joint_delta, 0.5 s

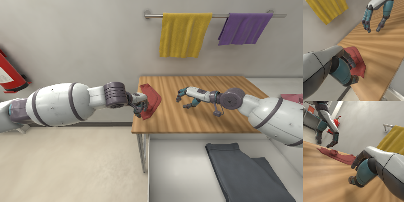R joints 75 65 -54 115 80 -26 -11, 721 -188 220, 32 35 -88, 59 66 47, 30, tips 21 33 153, 30 83 155, 6 84 154. L joints 103 49 -83 125 43 -65 56, 664 58 201, 7 -4 -100, -90 43 -8, 32, tips 21 -32 153, 30 -84 154, 6 -84 154. Torso joints 381. Base. Head 0 42. Camera 237 0 672, 74 0 -67, 0 -100 0

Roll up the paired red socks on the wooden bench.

R500500500500500500500501t500500499i500501500 L491498498493491508497501t500500500i500499500m500500500
